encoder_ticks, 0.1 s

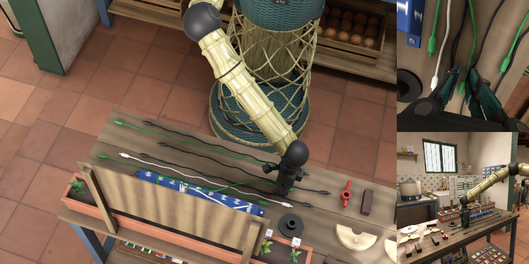R joints 105 4 48 76 118 57 157, 827 99 823, 0 -1 -100, -99 15 -1, 22. Torso joints 642. Base. Camera 1556 -59 2308, -51 -10 -85, -18 98 0
3243,2091,2599,2912,3392,2700,3832,22,642,0,0,2048

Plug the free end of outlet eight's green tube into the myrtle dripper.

3243,2091,2598,2913,3391,2699,3832,22,642,0,0,2048
